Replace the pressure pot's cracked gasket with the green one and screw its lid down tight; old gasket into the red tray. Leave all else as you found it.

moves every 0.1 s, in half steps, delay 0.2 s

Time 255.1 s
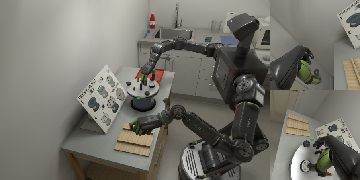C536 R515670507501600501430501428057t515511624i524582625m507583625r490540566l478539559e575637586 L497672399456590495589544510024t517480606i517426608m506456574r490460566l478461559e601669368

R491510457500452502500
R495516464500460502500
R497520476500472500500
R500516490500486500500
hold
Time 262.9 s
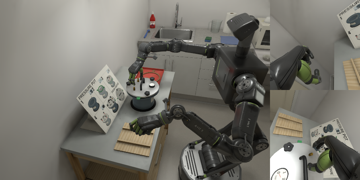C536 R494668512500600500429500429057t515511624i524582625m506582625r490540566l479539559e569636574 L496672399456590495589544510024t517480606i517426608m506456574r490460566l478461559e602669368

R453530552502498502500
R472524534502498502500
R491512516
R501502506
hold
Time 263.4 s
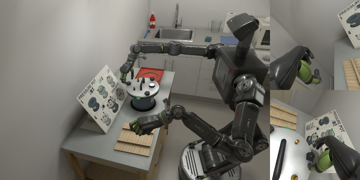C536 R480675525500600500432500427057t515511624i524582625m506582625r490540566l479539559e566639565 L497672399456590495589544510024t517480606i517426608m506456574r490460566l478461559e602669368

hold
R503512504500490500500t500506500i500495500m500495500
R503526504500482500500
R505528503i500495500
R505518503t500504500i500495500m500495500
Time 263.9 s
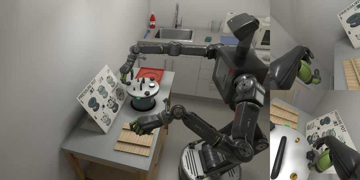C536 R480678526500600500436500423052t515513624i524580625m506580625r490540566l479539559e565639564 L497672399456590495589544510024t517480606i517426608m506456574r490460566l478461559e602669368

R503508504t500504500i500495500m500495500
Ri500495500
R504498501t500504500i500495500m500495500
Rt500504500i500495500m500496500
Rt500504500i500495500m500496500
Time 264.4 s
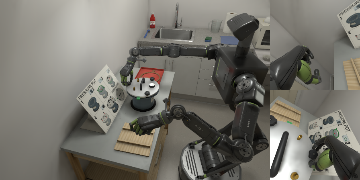C536 R479681526500600500438500422038t515519624i524572625m506573625r490540566l479539559e565641563 L497672399456590495589544510024t517480606i517426608m506456574r490460566l478461559e602669368

Rt500504500i500499500m500496500
Rt500499500i500501500m500496500
Rt501500500i500499500m501500500
Rt501516497i499490498m500494498r500500499l500500499
Rt503529491i498484496m500487495r500500497l500500497
Rt502526492
Rt503529490i498484495m499486494r500500497
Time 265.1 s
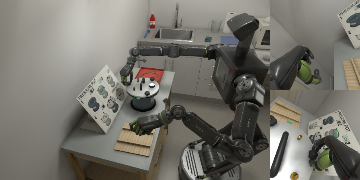C536 R479681526500600500438500422031t515523624i524569626m506569625r490540566l479539559e565641563 L497672399456590495589544510024t517480606i517426608m506456574r490460566l478461559e602669368

Rt504530490i498483495m499485494r500500497l501501498
Rt504528490i498484495m499486494l501501498
R506498501t505532488i497482494m500485494r500500497l501501498
Rt504528490i497484495m500487495r500501497l500500498
Rl500500498
R506496501500498500500t505531488i497482494m499484494r500501497l500500498
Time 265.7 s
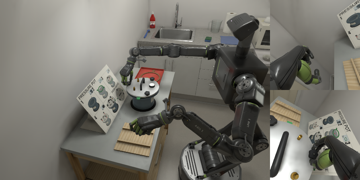C536 R479681526500600500438500422028t514525624i524568625m506568625r490540560l479540554e565642563 L497672399456590495589544510024t517480606i517426608m506456574r490460566l478461559e602669368

Rt506535485i497480493m499482492l500501498
Rt506539483i497477492m499481491r500501498
R504496501500508500500
R504496501500518502500r499502499l500501499
R504496501498526502500t508539483m501481492
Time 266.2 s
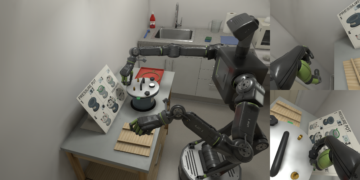C536 R480681526500600500439500421027t514526624i523569625m505567625r490541557l478541552e565642563 L497672399456590495589544510024t517480606i517426608m506456574r490460566l478461559e602669368

R505496503498530500500
R503496504500530500500e505490517
R503498504500528500500
R503496504500524500500t514539483i497480493m499479491
R503496504500518500500
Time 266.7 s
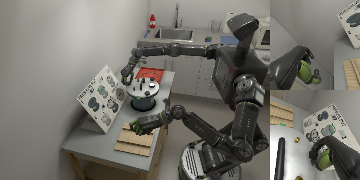C536 R480681525500600500421500438027t508526624i524567625m507568625r490543556l478542551e568641571 L497672399456590495589544510024t517480606i517426608m506456574r490460566l478461559e602669368

R503498504500514500500t516539482m498478490
R501498506500512502500
R501496506500512500500
R501496506500510500500
R501496504500510500500t512538482i495479492m501480491
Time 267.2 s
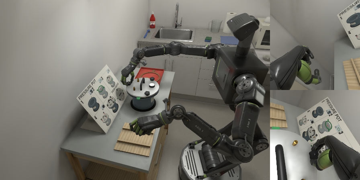C536 R480681525499600500414500449026t512526624i525566625m505568625r490543556l478542551e568641572 L497672399456590495589544510024t517480606i517426608m506456574r490460566l478461559e602669368

R501496504500512500500
R501496504500512502500
R501496506500512502500
R501496506500512500500
R501496506500512500500
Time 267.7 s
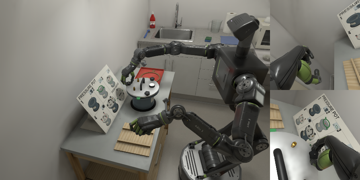C536 R480682525499600500410500457026t513526624i524567625m505568625r490543556l478542551e568641573 L497672399456590495589544510024t517480606i517426608m506456574r490460566l478461559e602669368

R501496506502516500500
R501496506502522500500t513539482
R501496506500524500500
R501496506500520500500
R501496506500514500500
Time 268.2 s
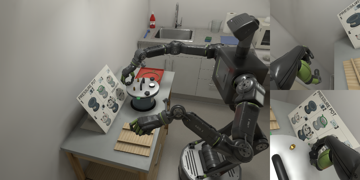C536 R480682525500600500405500469026t513526624i524567625m506568625r490543556l478542551e568640573 L497672399456590495589544510024t517480606i517426608m506456574r490460566l478461559e602669368

R501496506500512502500
R501496506502512500500
R501496506502512500500
R501496506500512500500
R502496508500514500500
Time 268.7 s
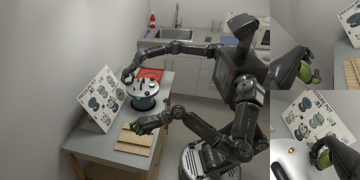C536 R480682525500600500402500480027t514526624i524567625m506568625r490543556l478542551e568639572 L497672399456590495589544510024t517480606i517426608m506456574r490460566l478461559e602669368

R501496506500514500500
R501496506500512500500
R503498504500500500500
hold
R503498504t514539482i496478492
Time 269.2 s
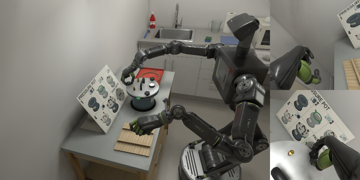C536 R480682525500600500401500489027t513526624i524567625m506568625r490543556l478542551e568639572 L497672399456590495589544510024t517480606i517426608m506456574r490460566l478461559e602669368

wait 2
Rt512536485i496480493m499481492
Rt505517495i498491497m500491497
Rt499500500i500501500m501500500
Rt500497500i500503500m501503500
Rt500496500i500505500m500504500
Rt501487500i499512500m500513500r500499502l500499501
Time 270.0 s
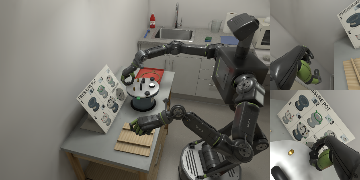C536 R480681525500600500401500486030t514524624i525568625m506570625r490543556l478542551e568639572 L497672399456590495589544510024t517480606i517426608m506456574r490460566l478461559e602669368

Rt501486500i499516500m500514500r500498506l501498505
Rt500490500i499510500m500508500r500499505l500498504
Rt500497500i500503500r500499503l501498504
Rm500499500r500498504l501499504
hold
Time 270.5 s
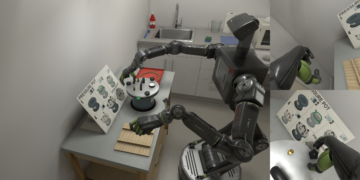C536 R480682525500600500401500487058t515510624i524584625m506583625r490541561l478540555e568639572 L497672399456590495589544510024t517480606i517426608m506456574r490460566l478461559e602669368

hold
Rr500500502l500500502
hold
Rr500501501
R502496502t500498500i500502500m500502500r500501501
R502476502t500494500i500507500m500507500
R503448504500502502500t500494500
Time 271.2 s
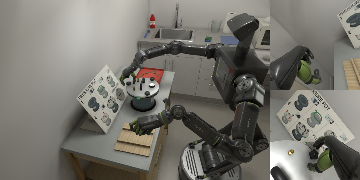C536 R480682525500600500401500487057t515511624i524583626m506583625r490540565l479539560e568639572 L497672399456590495589544510024t517480606i517426608m506456574r490460566l478461559e602669368

R513438522500506508500
R526448550501510514500
R536466576499512516500
R541482592499512516500e554500587
R544494597499512516500e557502582
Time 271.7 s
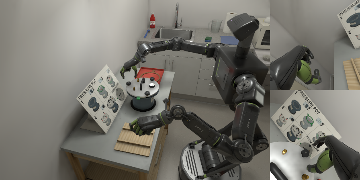C536 R484669535491600501401491494069t515505624i524589626m506589625r490540566l479539560e573635583 L497672399456590495589544510024t517480606i517426608m506456574r490460566l478461559e602669368

R544496595501512516500
R544496595501512516500
R544494595501512516500
R544494597501512516500
R544494595499512515500
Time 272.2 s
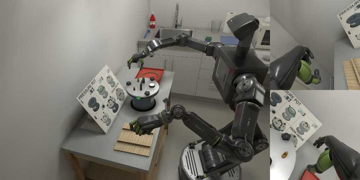C536 R494668559476597503403476505069t515505624i524589626m506589625r490540566l479539560e588636601 L497672399456590495589544510024t517480606i517426608m506456574r490460566l478461559e602669368

R544496597499512515500
R542496596501512516500e580504541
R533514573501512516500e565506528
R523536542501512514500e542514516
R512536518502508508500
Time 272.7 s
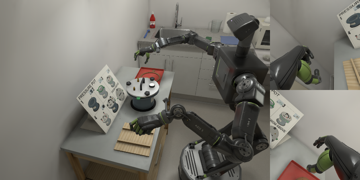C536 R504667585462592507409461516069t515505624i524589626m506589625r490540566l479539560e610639615 L497672399456590495589544510024t517480606i517426608m506456574r490460566l478461559e602669368

hold
hold
R502498498
R504498499
hold
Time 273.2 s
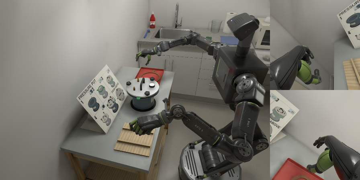C536 R506673589458590509412457519069t515505624i524589626m506589625r490540566l479539560e615641617 L497672399456590495589544510024t517480606i517426608m506456574r490460566l478461559e601669369

hold
hold
hold
hold
hold
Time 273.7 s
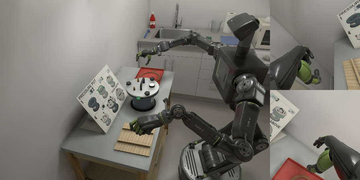C536 R506673589458590509412457519069t515505624i524589626m506589625r490540566l479539560e616641617 L497672399456590495589544510024t517480606i517426608m506456574r490460566l478461559e602669369

hold
hold
hold
hold
hold
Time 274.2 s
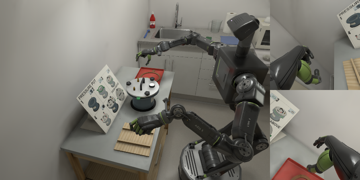C536 R506673589458590509412457519069t515505624i524589626m506589625r490540566l479539560e615641617 L497672399456590495589544510024t517480606i517426608m506456574r490460566l478461559e602669369

done
